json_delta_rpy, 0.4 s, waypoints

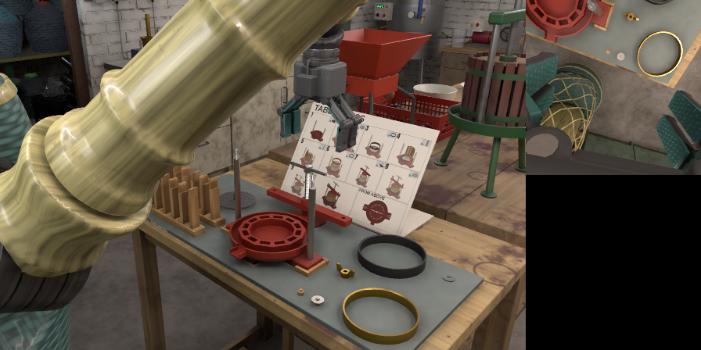R 624 -223 354, 0 0 -100, 0 -100 0, 112. Base. Camera -98 -713 652, 70 60 -39, 65 -76 0

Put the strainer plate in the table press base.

{"arm": {"position": {"x": -0.7, "y": 0.1, "z": 0.6}, "rotation": {"roll": 0.0, "pitch": -0.1, "yaw": 0.0}}, "base": {"forward": 17.9, "left": 1.1, "turn_left": 7.6}}
